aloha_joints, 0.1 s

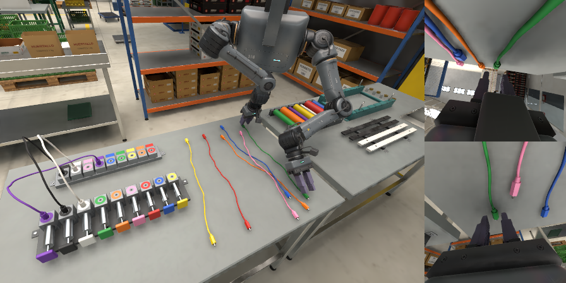R joints 97 1 -120 112 -66 15 -19, 262 -36 41, -27 -21 -94, 60 -80 0, 28. L joints 42 29 -70 84 36 -81 -120, 651 257 43, 66 49 -57, -60 80 0, 28. Torso joints 446. Base. Camera 1216 -49 678, -75 -13 -65, -23 97 7
[0.737, 0.512, -1.219, 1.469, 0.633, -1.407, -2.094, 0.30, 1.702, 0.011, -2.087, 1.961, -1.156, 0.266, -0.326, 0.30, 0.446, 0.000, 0.000, 0.000]

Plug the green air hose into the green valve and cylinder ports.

[0.716, 0.498, -1.214, 1.441, 0.656, -1.373, -2.112, 0.30, 1.676, 0.005, -2.111, 1.946, -1.143, 0.240, -0.336, 0.30, 0.446, 0.000, 0.000, 0.000]
